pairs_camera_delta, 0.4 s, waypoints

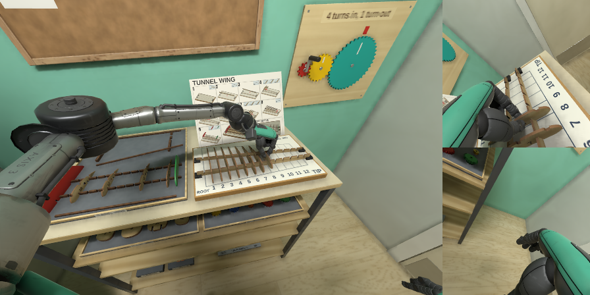R 502 414 362, 4 78 63, 26 -62 74, 96, tips 15 -12 123, 21 106 124, 4 106 125, -13 107 122, -28 104 102. L 164 24 543, 17 77 62, -96 28 -8, 0, tips 15 -41 125, 16 -55 126, 6 -44 64, -10 -42 58, -22 -41 52. Base. Head 15 30. Camera 1280, -4 -78 -63

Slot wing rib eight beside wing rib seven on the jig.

R: position x=+0 y=+1 z=+0 rotation rx=-0.1 ry=-0.1 rz=+0.1 thumb thumb_x=+0 thumb_y=+0 thumb_z=+0 index index_x=+0 index_y=+0 index_z=+0 ring ring_x=+0 ring_y=+0 ring_z=+0 | L: position x=+1 y=+7 z=+5 rotation rx=+2.2 ry=-0.3 rz=+0.2 thumb thumb_x=+1 thumb_y=-8 thumb_z=-3 index index_x=+1 index_y=+8 index_z=-2 middle middle_x=+0 middle_y=+1 middle_z=+0 ring ring_x=+0 ring_y=+0 ring_z=+0 little little_x=+1 little_y=+1 little_z=+0 | base forward=+0 left=+0 turn_left=+0.0 | head pan=-0.5 tilt=-0.1
